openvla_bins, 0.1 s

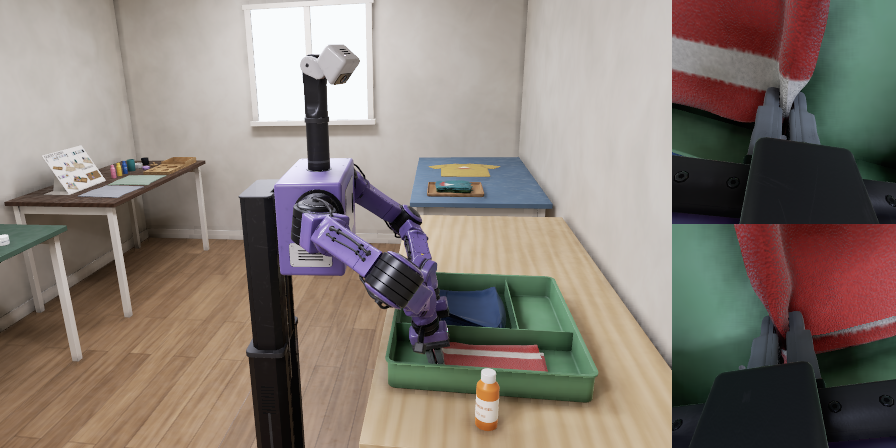R 269 373 1446, 30 87 40, 94 -21 -26, 10. L 293 337 1561, 23 97 7, -94 20 26, 10. Base. Camera 831, -4 -95 -30

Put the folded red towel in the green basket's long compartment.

128 128 128 129 128 128 55 128 128 128 129 128 128 67 128 128 128
